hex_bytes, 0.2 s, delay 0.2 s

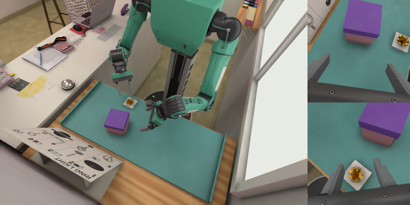R -118 759 602, 21 78 -58, -94 0 -34, 57. L 2 724 408, -59 80 13, 21 0 98, 110. Base. Camera 900, 5 82 58, 100 -6 0

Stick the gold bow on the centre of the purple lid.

73B7F08ED7F37FC80D7B8800800800800800800000800800800
